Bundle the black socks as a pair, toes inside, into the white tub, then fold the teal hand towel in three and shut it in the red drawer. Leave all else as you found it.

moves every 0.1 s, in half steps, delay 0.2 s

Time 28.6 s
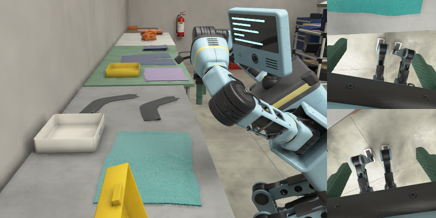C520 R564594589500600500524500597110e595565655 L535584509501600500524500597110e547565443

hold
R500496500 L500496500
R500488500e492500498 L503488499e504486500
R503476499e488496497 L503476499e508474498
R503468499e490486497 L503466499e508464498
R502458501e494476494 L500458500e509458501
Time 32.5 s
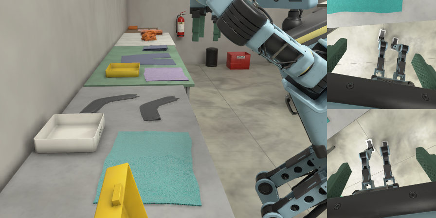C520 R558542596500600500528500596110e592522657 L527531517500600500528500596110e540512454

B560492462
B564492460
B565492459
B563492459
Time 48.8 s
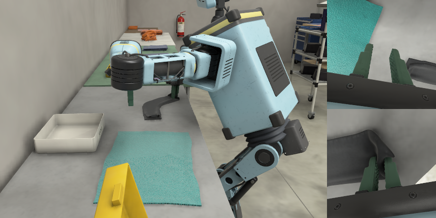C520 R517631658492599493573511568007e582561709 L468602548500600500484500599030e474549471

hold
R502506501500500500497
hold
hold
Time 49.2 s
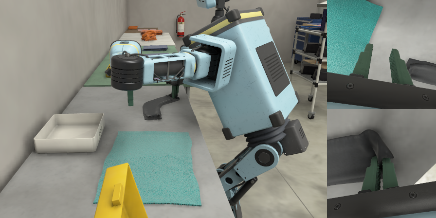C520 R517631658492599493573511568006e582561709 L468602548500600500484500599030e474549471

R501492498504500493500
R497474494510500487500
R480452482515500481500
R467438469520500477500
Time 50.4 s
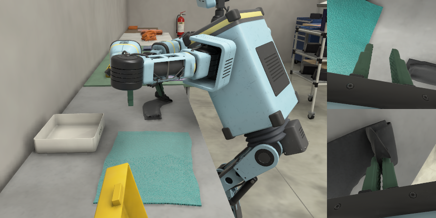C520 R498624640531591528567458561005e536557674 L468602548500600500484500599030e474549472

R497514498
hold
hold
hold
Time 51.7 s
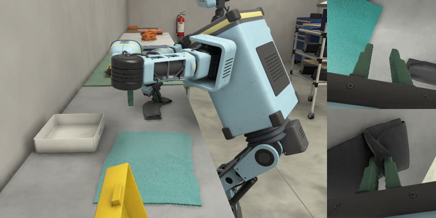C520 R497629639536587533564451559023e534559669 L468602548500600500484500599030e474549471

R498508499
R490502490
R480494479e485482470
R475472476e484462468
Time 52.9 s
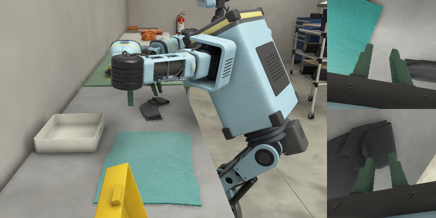C520 R497619639518597517571475566024e542549682 L468602548500600500484500599030e474549471

R527508525479502525500
R525506524479500525500
R524504523478500522500
R520504518483500518500
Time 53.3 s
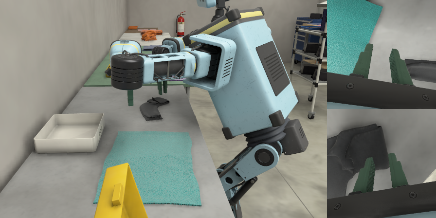C520 R503620644500600500573500568024e558553698 L468602548500600500484500599030e474549471

R514504512490500510500
R507502504495500504500
R502500501499500502500
hold
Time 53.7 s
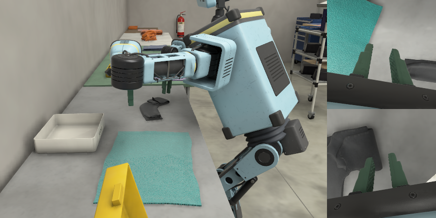C520 R506621647491599491573513567024e568556704 L468602548500600500484500599030e474549471

hold
R488512493500498500526
R467534481500496500500
R462548478500494500500
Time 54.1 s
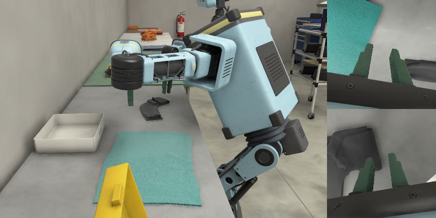C520 R505622646490599491572513568028e567556703 L468602548500600500484500599030e474549471

R474550485
R488540493
R497522498
hold
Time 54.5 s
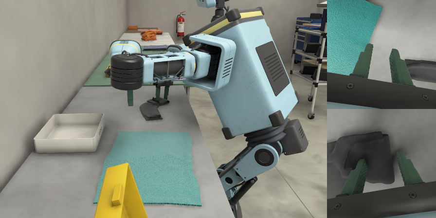C520 R499631643491599491571513570051e561562699 L468602548500600500484500599030e474549472

R500508500
hold
hold
hold
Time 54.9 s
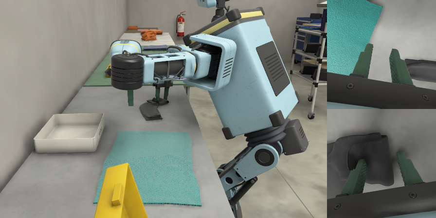C520 R499631643491599491571513570051e561562699 L468602548500600500484500599030e474549471

R500506500500500500492
hold
R502506501500500500492
hold
R503506502501500498492
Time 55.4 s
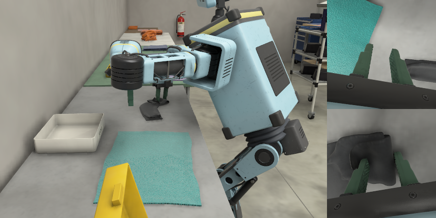C520 R499631643490599490570514570036e561562699 L468602548500600500484500599030e474549471

hold
R503506502501500498492
hold
R503508502501500498492
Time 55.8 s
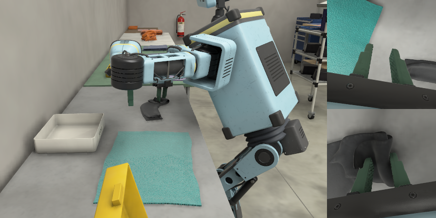C520 R499631642490599490570514570022e561562699 L468602548500600500484500599030e474549471

hold
R502506504502500497493
hold
R503508502501500498496
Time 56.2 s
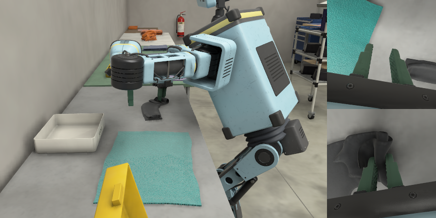C520 R499630642490599490570514570010e561562699 L468602548500600500484500599030e474549471

hold
R503506502
hold
R503506502501500498497
hold
R503506502501500498497
hold
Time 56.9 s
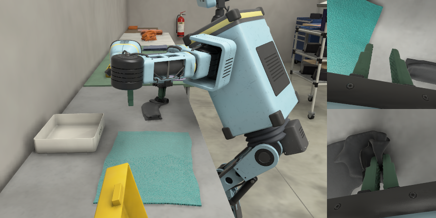C520 R499630643490599490570514570007e561562699 L468602548500600500484500599030e474549471

hold
R502500501504496498500
R501492498507490495500
R500480493512482495500
R496468486517476494500
R493462480520472493500
R489462475520470493500
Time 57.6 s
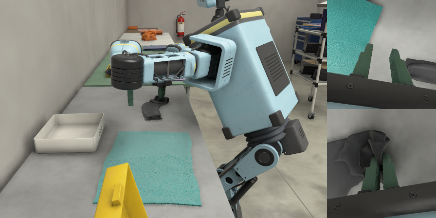C520 R499627642493600496563507577007e556558696 L468602548500600500484500599030e474549472

R485466470517472494500
R483472465517472494500
R481478461520472493500
R480486459520472493500
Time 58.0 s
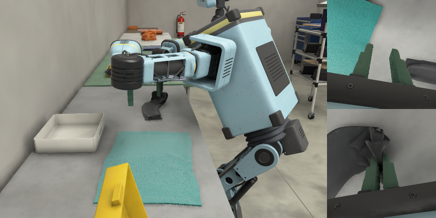C520 R496620636497600510545493589007e546552687 L468602548500600500484500599030e474549472

R480494459519472495500e456480440
R480500459519470495500
R482508460519470495500
R481516464519472495500
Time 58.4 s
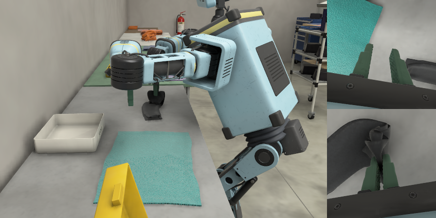C520 R492617627498597524524477594007e536548674 L468602548500600500484500599030e474549472

R484522468517472494500
R486526471517472494500
R489530480519472495500
R492532486517474494500
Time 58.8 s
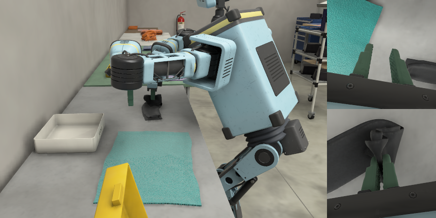C520 R488621619496593537502463593007e530550661 L468602548500600500484500599030e474549472

R496526491514480496500
R499518495508486498500
R499510497504492498500
hold
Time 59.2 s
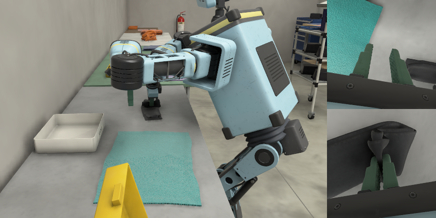C520 R486627616492588546485453587007e527552654 L468602548500600500484500599030e474549471

hold
hold
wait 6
R500500500500500500523 L500500500500500500511
hold
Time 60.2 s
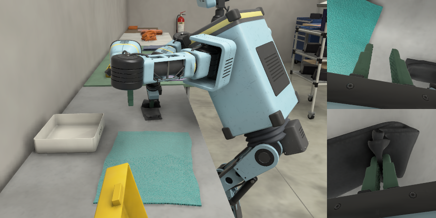C520 R486628616491588547483452586007e527552654 L468602548500600500484500599030e474549471

hold
hold
R501496494
R503488479
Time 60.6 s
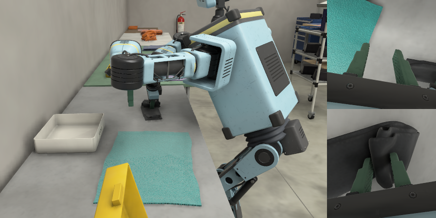C520 R486628616491588547483452586030e527552654 L468602548500600500484500599041e474549471

R505468471e495478481 L502500501
R506444473e498464487 L502500504
R503436495496506502500e504466509 L516504516502500501500
R497444526489514503500e511474536 L535508536504500500500
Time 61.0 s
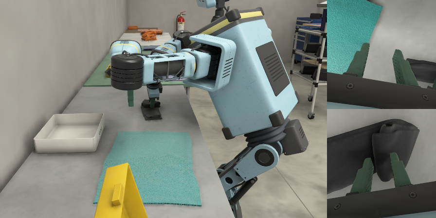C520 R487621611491588547483452586030e526548651 L468602548500600500484500599041e474549472

R492458553485522503500e520478558 L549512558506500501500e465490545
R488470569482526503500 L554512575507500500500
R488478574482528503500 L554514586509500501500
R488480574482530503500 L554516591509500501500
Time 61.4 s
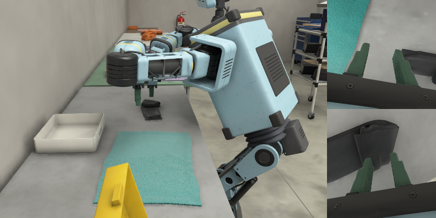C520 R486611621495592539497461592030e531543662 L477604560499600504484496599041e467548482

R495482573482528503500 L552514583507500500500e458496593
R508484574484524504500 L547514566507500500500e471496583
R530488573486520504500 L534514545
R553490572489518503500e564494578 L519516523
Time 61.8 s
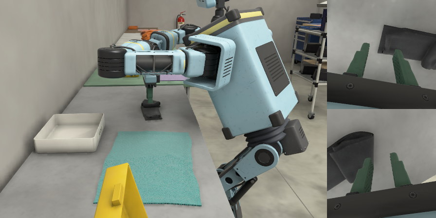C520 R485607637500596527518474595030e539543677 L488607577499600509484491598041e458547502

R566492570492514502500 L507514508
R571496569492512502500 L503516502
R573498570490514501500 L503518502
R574496572491514499500 L503516502
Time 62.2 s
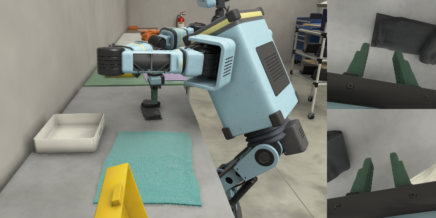C520 R498605653500598519529482594030e555543695 L491611580499599510484490598041e456549507

R572496571493512500500e594496554 L503516502
R570496570493512500500 L504516500
R570496570490512501500 L504516500
R572496571490512501500 L504516500
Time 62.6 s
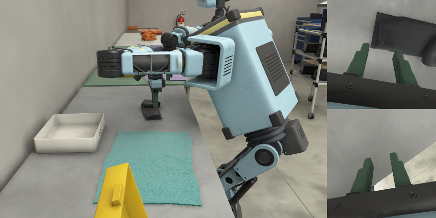C520 R514604668501599513539488591030e576543707 L492614581499599510484490598041e456551508

R572496571493512500500 L504516500
R572496571493514500500 L504516500
R570496570492514502500e608502509 L503516502
R569494569492512502500 L503514502
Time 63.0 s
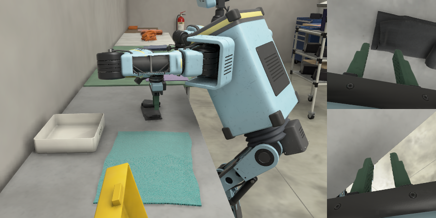C520 R530603684500600506548495588030e600546713 L493618581499599510484490598041e456553509

R561496558493510500500 L502512501
R545498542496508500500 L501510503
R524498526 L499506502
R509498512498502499500
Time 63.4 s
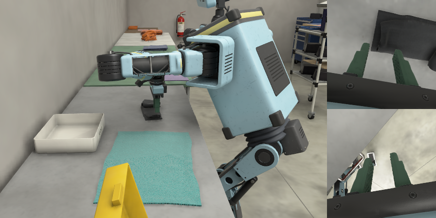C520 R543602697499600501555500584030e619547713 L493621581499599510484490598041e456555510

R501500503
hold
hold
hold
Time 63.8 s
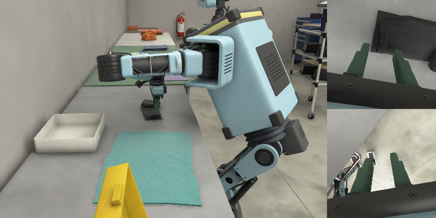C520 R544602699500600500555500583030e621548713 L493621581499599510484490598041e456555510

hold
R501498498
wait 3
L495514501502498501500
L484536504
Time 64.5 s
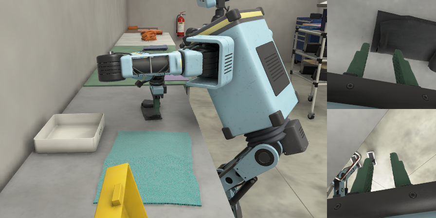C520 R544602698500600500555500583030e621548713 L493621581499599510484490598041e456555510

L480548502500498500500
L487544502500498500500
L495532501
L500516500
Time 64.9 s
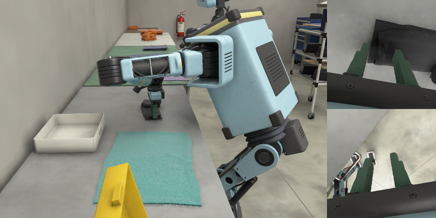C520 R544602698500600500555500583030e621548713 L490630582498599511482489598041e456560510

L500510500
L500508500
L500506500
hold
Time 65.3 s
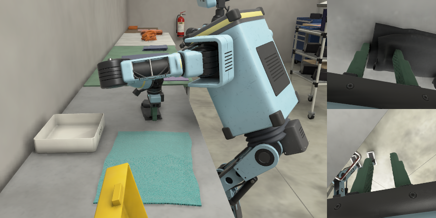C520 R544602698500600500555500583030e621548713 L490631582498599510482490598041e456560510

hold
L500506500502500501492
hold
L499504502502500501492
L499502502500500500492
L499502502503500499492
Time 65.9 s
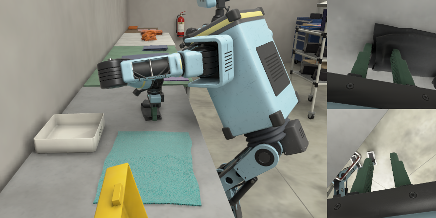C520 R544602698500600500555500583030e621548713 L490631581498599510482490598031e456560510

L500502500503500499492
L501502498500500500492
L500504500500500500492
L500504500500500500494
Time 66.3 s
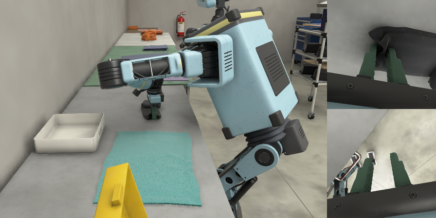C520 R544602698500600500555500583030e621548713 L490631582498599511483488598015e456561509

L501504498498500499495
hold
L501504498500500500497
hold
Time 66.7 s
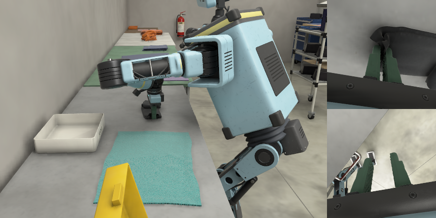C520 R544602698500600500555500583030e621548713 L490631582498599511483488598006e456561509

hold
hold
hold
L499488502492500498500
L499470509486498496500
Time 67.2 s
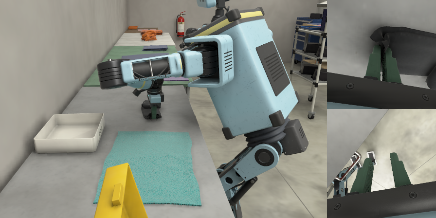C520 R544602698500600500555500583030e621548713 L490631582498599512483488598005e456561509

R499500502 L497450526481498496500
L493436540479500497500
L491436555477500496500
L489448567477500496500
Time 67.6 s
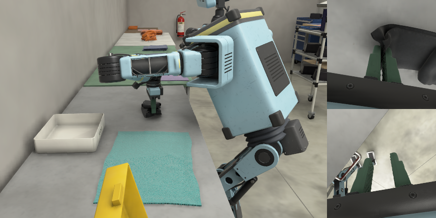C520 R544602698500600500555500583030e620548713 L489621587500600499482501598005e455555520

L486464577479500497500
L485480582480500495500
L486496584480500495500
L486510584479500497500e531502606
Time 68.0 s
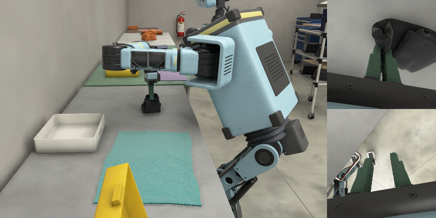C520 R544602699500600500555500583030e620548713 L486612604504598482482518597005e456550543

L487528575479500497500
L487538566480500498500
L490546550482500499500
L493548533483500497500
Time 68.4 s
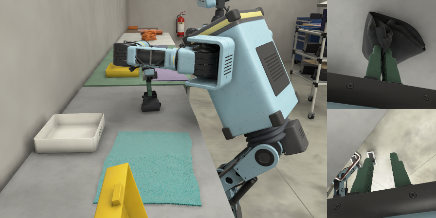C520 R544602699500600500555500583030e620548713 L483617620507594466483535592005e464553565

L494540518487502499500
L498528508493502500500
L498514503497500501500
hold
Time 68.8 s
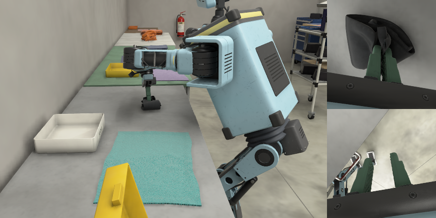C520 R544602699500600500555500583030e620548713 L482625625508590457484544588005e471559575

hold
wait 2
L500500500500500500519
hold
hold
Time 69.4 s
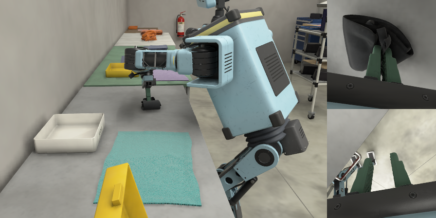C520 R544602698500600500555500583030e620548713 L482626626508590456484544588010e471559575

hold
L501500503
L497500517
L494496531
L492478537
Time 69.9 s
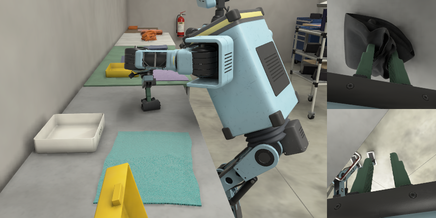C520 R544602698500600500555500583030e620548713 L482626626508590456484544588024e472559577

L493456535500502500500
L496450519503508499500
L500456500505518496500e492462493
L500474488507526495500e483458481
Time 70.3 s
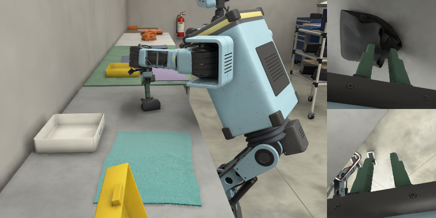C520 R544602699500600500555500583030e620548713 L480619634508590456485544588024e477556582

L500490484507530495500
L501500482508532493500
L502502485508534493500
L502500485508534493500
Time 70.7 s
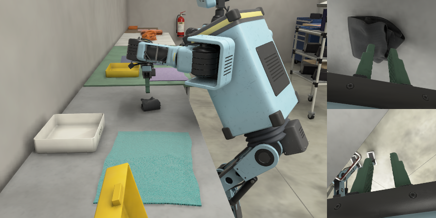C520 R544602698500600500555500583030e620548713 L481615631503592460505540592024e473550577

L502500485510534494500
L502498485510532494500
L502498485508532493500
L502500485508534493500
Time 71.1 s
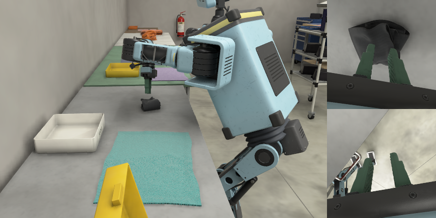C520 R544602699500600500555500583030e620548713 L481615628498594467531532590024e468549571

L502500485508534493500
L503500483508532493500
L503500483508532493500
L502500485508534493500
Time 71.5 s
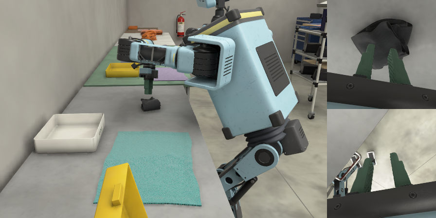C520 R544602699500600500555500583030e620548713 L481615624495597475554524581024e464548564

L504500486508534493500
L504500486510534494500
L505500484510532494500
L505500484508532493500
